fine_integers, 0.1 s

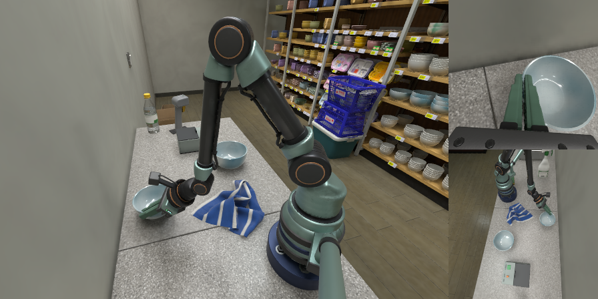R 419 129 62, 74 23 -63, 38 -92 11, 3. Camera 23 381 529, 41 -75 -52, -88 -48 0
41870,12935,6193,-27067,-6124,-13246,259

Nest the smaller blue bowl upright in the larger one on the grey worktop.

42273,11369,8993,-27297,-5677,-13324,0
